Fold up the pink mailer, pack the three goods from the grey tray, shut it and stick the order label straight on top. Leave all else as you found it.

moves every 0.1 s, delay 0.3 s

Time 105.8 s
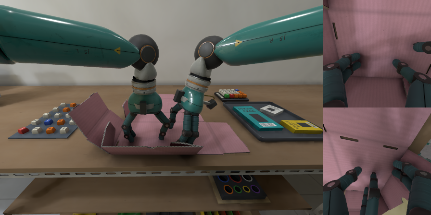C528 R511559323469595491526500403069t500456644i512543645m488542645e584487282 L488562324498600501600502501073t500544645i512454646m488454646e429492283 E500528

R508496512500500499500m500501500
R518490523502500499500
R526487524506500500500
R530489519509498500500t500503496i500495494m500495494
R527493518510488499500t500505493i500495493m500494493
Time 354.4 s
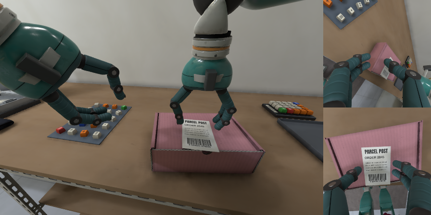C528 R523540312503600508599498485070t500456645i512543647m488542647e590471281 L474526305539575554564436543030t500524646i512477646m488477647e381461259 E500528

hold
hold
hold
hold
hold
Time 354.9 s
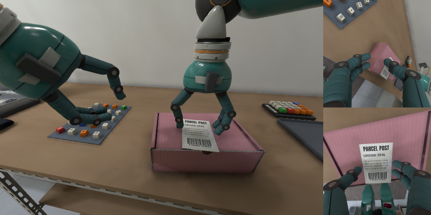C528 R523542310500600500599500485070t500456645i512543647m488542647e590474281 L474526305539575554564436543030t500524646i512477646m488477647e381461259 E500528

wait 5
R501502499
R501506499
R500508500
R499506500
R500504500
R500503500
R500504500
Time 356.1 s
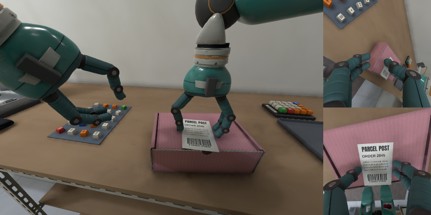C528 R523545310500600500599500485070t500456645i512543647m488542647e590475281 L474526305539575554564436543030t500524646i512477646m488477647e381461259 E500528

hold
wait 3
Rt500505500i500491500m500492500
R501503500i500489500m500490500
R501502500m500495500
Rt500505500i500495500m500495500
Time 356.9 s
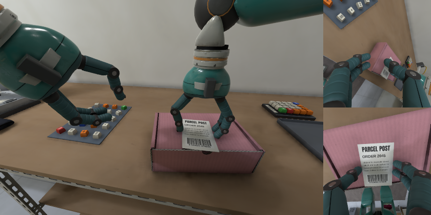C528 R523545311500600500599500484070t500456645i512543646m488543647e590475281 L474526305539575554564436543030t500524646i512477646m488477647e381461259 E500528

Rt500505500i500496500m500496500
Rt500505500i500500501
Rt500505500m500499500
Rt500501500
Rt500502500i500497500m500497500
Rt500504499i500495499m500495499
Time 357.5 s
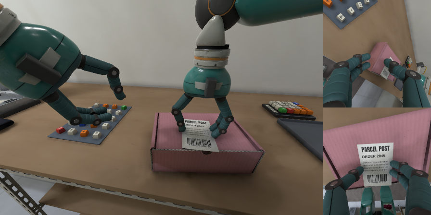C528 R523545311500600500599500484058t500461645i512537646m488536647e590475281 L474526305539575554564436543030t500524646i512477646m488477647e381461259 E500528

hold
R499503500
Rt500504500
Ri500495500m500494500
Rt500504500
Rt500503500i500496500m500495500
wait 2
R500502501499499501500
R501502503499497501500
R501502505500496500500
R501501506500496500500i500496500
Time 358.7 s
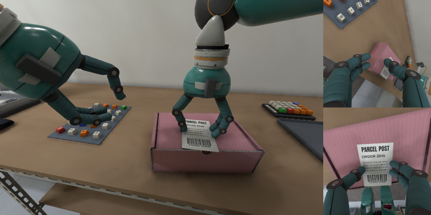C528 R523545311500600500599500484055t500464645i512536646m488536647e590475281 L474526305539575554564436543030t500524646i512477646m488477647e381461259 E500528

R502501506500497500500t500503500m500496499
R502501506500497500500
R502502506500496500500t500501500
R502501506500496500500t500499500i500499500m500501500
R502501506500496500500t500497500
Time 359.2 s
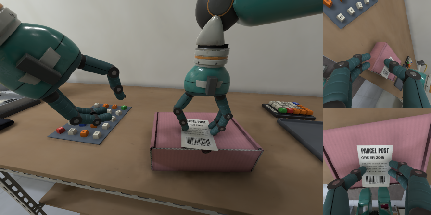C528 R524545312500600499599500490050t500467645i512534647m488533647e590475281 L474526305539575554564436543030t500524646i512477646m488477647e381461259 E500528

R502502506500496500500t500497500i500501500m500503500
R501502504t500501500i500497500m500498500
R500501502500499500500t500503500m500499500
Rt500506500i500494500m500494500
R500502501i500495500m500496500
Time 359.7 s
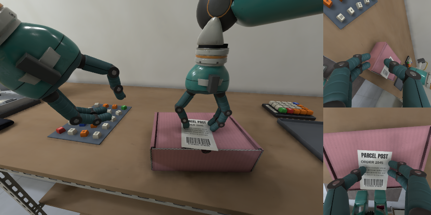C528 R524545315500600499600500496049t500466645i512533646m488532646e590475281 L474526305539575554564436543030t500524646i512477646m488477647e381461259 E500528

Rt500502500i500496500m500498500
Rt500499500i500497500
Rt500498500i500498500m500501500
Rm500502500
hold
R501497501t500502500i500496500m500499500 L506499498499498497500
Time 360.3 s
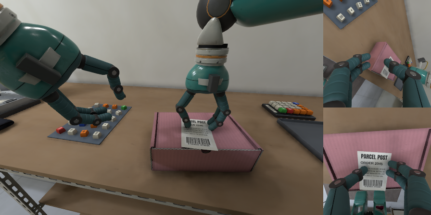C528 R525545316500600499600500497044t500469645i512532647m488528646e590475281 L474526305539575554564436543030t500524646i512477646m488477647e381461259 E500528

R505490501t500507499i500492499m500494499 L516499495498496490500
R513487502t500515496i500486497m500487497 L523502492497494485500
R522492503t500515496i500487497m500487497 L525505490496494484500
R522498502t500501502i500497501m500498502 L521506491496495487500
R512500501t500498504i500499503m500500503 L511503496498497493500
Rt500498503i500500502m500500502
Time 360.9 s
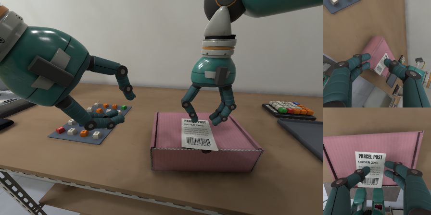C528 R529541316500600500600500498025t500479643i512522645m488521644e592473280 L481526303547570554550428549030t500524646i512477646m488477647e382465261 E500528

Rt500503499i500497499m500497499
R500500500t500501500i500498500m500499500 L500500500
R509495502501500500500t500504499i500496499m500497499 L507500497499498495500
R520493504502499500500t500509497i500493498m500493498 L516503493497496489500
R524497505t500499501i500501501m500501501 L522507491495494485500
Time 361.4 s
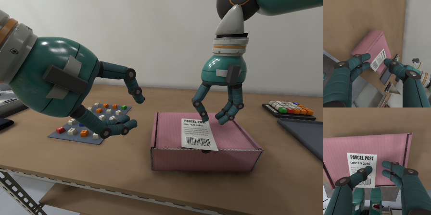C528 R533541317500600499600500498020t500481645i512518646m488518646e596472278 L485527301551567554541425552030t500524646i512477646m488477647e383472262 E500528

R522502504i500503501m500502501 L525509490495494484500
R514504502 L526508491495494485500
R506505501 L528508492496495486500
R501506500 L531509493498496491500
R500507500 L535511493
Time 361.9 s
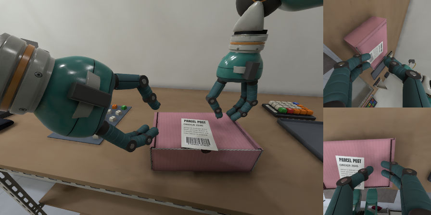C528 R543539319500600501600500499018t500482645i512517646m488517646e602471275 L495530297560558555520422560030t500524646i512477646m488477647e386485262 E500528

R500505500 L537511493500500499500
L537512494
L532514496
L527516498
L519518500
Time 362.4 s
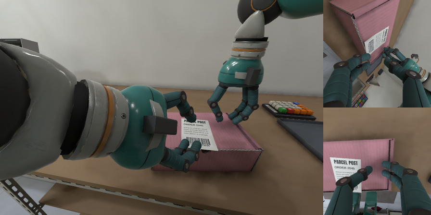C528 R543542319500600501600500499020t500481646i512518647m488518646e603472274 L514535294564552556508423563030t500524646i512477646m488477647e400503267 E500528

L511519502
L505514502
L502506501
hold
hold
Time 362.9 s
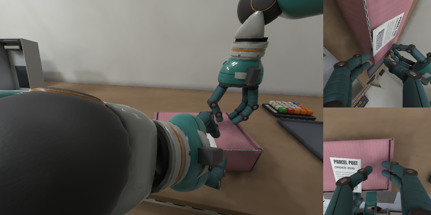C528 R543542319500600501600500499020t500481646i512518647m488518646e603472274 L525544294564552556509423563030t500524646i512477646m488477647e413512268 E500528

hold
hold
L499499499
L499498499
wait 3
R500501500
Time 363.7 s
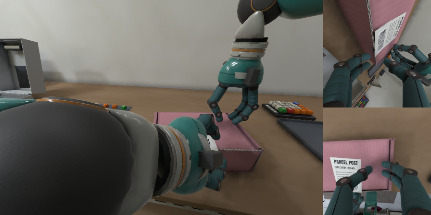C528 R543542319500600501600500499020t500481646i512518647m488518646e603472274 L525545293564552556509422563030t500524646i512477646m488477647e414513268 E500528

R500504500
R500507500
R500507500
R500507500
R500507500
R501508500
Ri500499500
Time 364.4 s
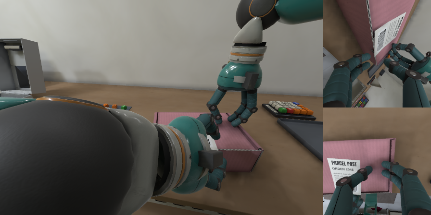C528 R543544319500600501600500499020t500481646i512518647m488518646e603473275 L525545293564552556509423563030t500524646i512477646m488477647e414513268 E500528

hold
hold
hold
Rt500498501m500501501 L504500501502500507500
R501508500i500498501 L508501500504500513500
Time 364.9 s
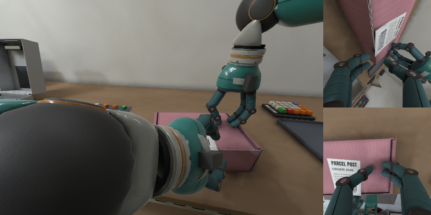C528 R543545319499600502600501499019t500482645i512519646m488518646e603474275 L525545293564552556509423563030t500524646i512477646m488477647e414513268 E500528

L511502500505500515500
R501507500 L511503500505499515500
R501506500 L510503500505499515500
L510502501505500514500
L509503503504500510500
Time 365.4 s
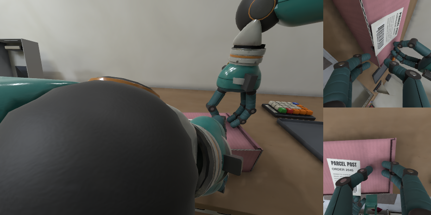C528 R543545319499600502600501499019t500481645i512518646m488517646e603474275 L528546293554560559522422558030t500524646i512477646m488477647e422510273 E500528

Rm500502501 L507503505502500506500
Rt500498502
L501500502
hold
Rm500502500
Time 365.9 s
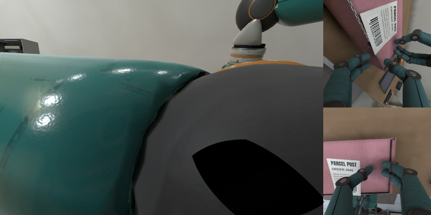C528 R543545319500600502600500499019t500481645i512518647m488517647e603474275 L532547294543564564536423553030t500524646i512477646m488477647e436506278 E500528

Rt500497501
hold
Rm500500499
Rm500499500
Rm500499500
hold
Rt500497501
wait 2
L501501502
Ri500499500
hold
Rt500497501
hold
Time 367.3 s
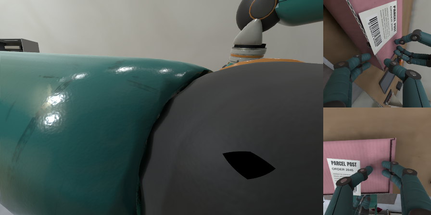C528 R543544319499600502600501499020t500481646i512518647m488518647e603473275 L532547295542565564536424553030t500524646i512477646m488477647e436506278 E500528

Rt500496500 L500500501
R500506502 L500500503 B498500500
R500506505i500499500 L500500505 B496500500
R500506507 L500500507 B493500500
R500506509t500498501 L500500509 B491500500
R500506510t500503499i500497499m500497499 L500501511 B489500500
R500506511t500507498i500494498m500494498 L500500512 B488500500
R500506513t500510497i500493498m500492498 L500500513 B487500500
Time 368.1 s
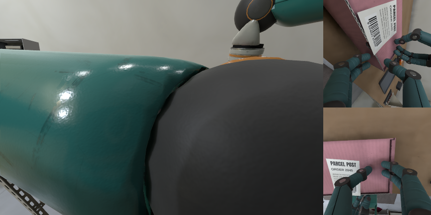C528 R544545321500600502600500498020t500480645i512517646m488518646e602474275 L532547296542564564536424553030t500524646i512477646m488477647e436505278 E500528

R501505514499500499500i500494498 L500500514 B486500500
R502504514i500497499m500497499 L500501515 B485500500
R500503514t500501501i500501501m500501501 L500501515 B484500500
R500503514t500498502i500503502m500503502 L500500515 B484500500
R500503514t500496502i500505502m500504502 L500500514 B484500500
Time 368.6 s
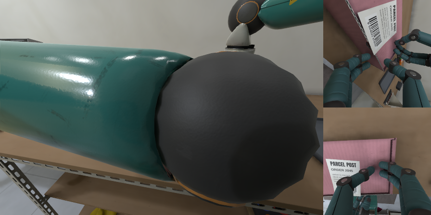C528 R544545327500600501600500498006t500488642i512511644m488511644e598475277 L532547303542564564536424553030t500524646i512477646m488477647e435503279 E500528

R500503513t500495502m500505502 L500500514 B485500500
R500504512t500494502i500505502 L500501514 B486500500
R501504512m500505501 L500501513 B488500500
R501504510t500495502 L500501511 B489500500
R501504509i500504501 L500501509e500502499 B490500500
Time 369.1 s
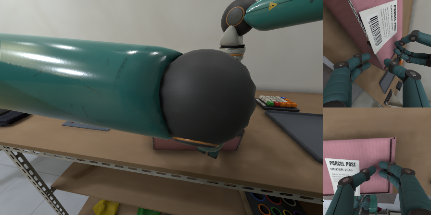C528 R543545335500600501600500499007t500488643i512512645m488512645e593475280 L532547311542565564536424553030t500524646i512477646m488477647e434501280 E500528

R501504507 L500501507 B492500500
R500504504 L500501505 B495500500
R500504502i500503501m500502501 L500500504 B497500500
R500504501t500496501 L500500503
R500505500
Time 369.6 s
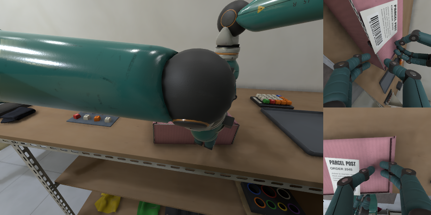C528 R543545341500600502600500499011t500486644i512514645m488515645e589476282 L532547316542565564536424553030t500524646i512477646m488477647e434501280 E500528

R500506500
R500507500
Rt500496502
R500508500
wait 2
R501501500501500500500 L500500502
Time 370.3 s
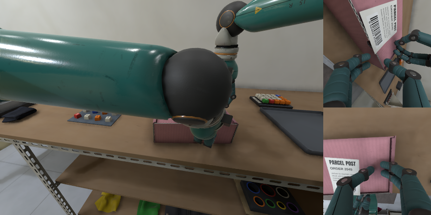C528 R543545342500600502600500498013t500485644i512515645m488516645e588476282 L532547317542564564536424553030t500524646i512477646m488477647e434500280 E500528

R501499501 L500496503501500500500
R500501501 L499492505
R500503501 L499494504501500500500
R500505500t500496501i500501500m500501500
R500506500m500502500 L499501502
R500507500t500495502m500502501
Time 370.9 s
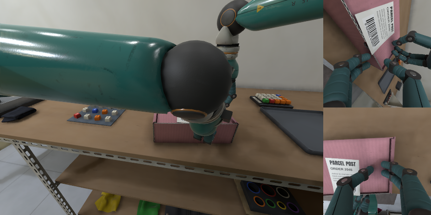C528 R543544342500600503600500498016t500484645i512517646m488517646e589475281 L532545318542564564536423552030t500524646i512477646m488477647e434499280 E500528

Ri500501501 L499501503
R500507500t500494502i500502501m500502501
R500508500 L500501503
Rt500493502i500502501m500503501 L500501501
Li500500501
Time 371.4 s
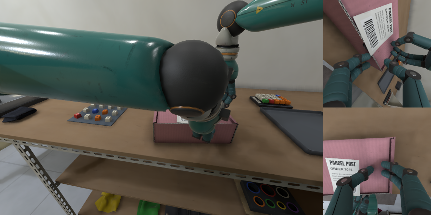C528 R543545342500600503600500498016t500484644i512517646m488517646e588476282 L532545319543564564536423552030t500524646i512477646m488477647e433499280 E500528

Rt500492503
Rt500491503i500503502m500504502
hold
hold
R500506500t500490504i500504502 L500493502
R500501501501500500500 L500488502501500500500
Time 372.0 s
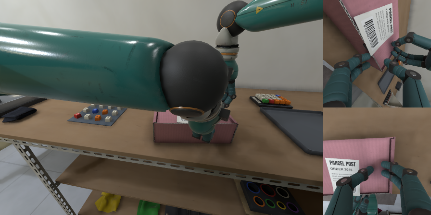C528 R543545342500600503600500498016t500483644i512517646m488517646e588476282 L531545319542564564536423552030t500524646i512477647m488477647e433499281 E500528

Rt500490503 L500488502
R500504500i500502500m500501500 L500492502
R499506500i500499499m500499499 L500494501
Rt500494501i500498499m500498499 L500496500
R499507500t500495501i500498499 L500496501
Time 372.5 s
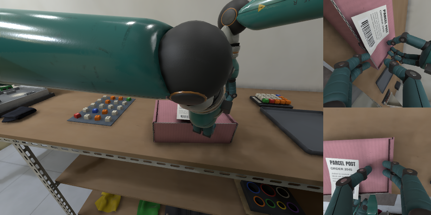C528 R544544342500600504600500498024t500479647i512520648m488520648e589475281 L531541320542563565536422552030t500524646i512476647m488477647e433497281 E500528

L500496503
R499507500t500495502 L500497504
R499508500 L499497505
Rt500496502m500499500 L499497505
L499498505
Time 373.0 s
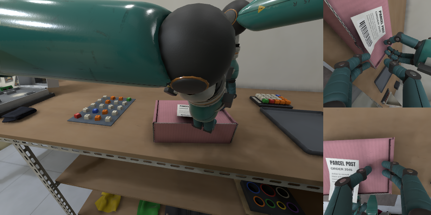C528 R544544342499600504600501498022t500479646i512518647m488519647e589476281 L531538320542563565536422552030t500524646i512477647m488477647e433495282 E500528

hold
hold
Rm500498500
Rt500496502
hold
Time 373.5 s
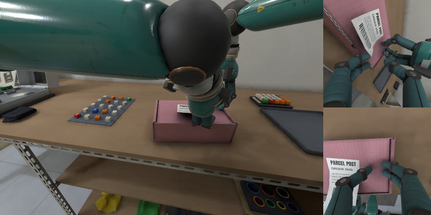C528 R543544342499600504600501498021t500480646i512518647m488519647e589476281 L531537322542563565536422552030t500524646i512477647m488477647e433494282 E500528

hold
R501507500 L499501505
L499502509499500499500
Rt500496501 L498503510499499499500
L496503508499497500500
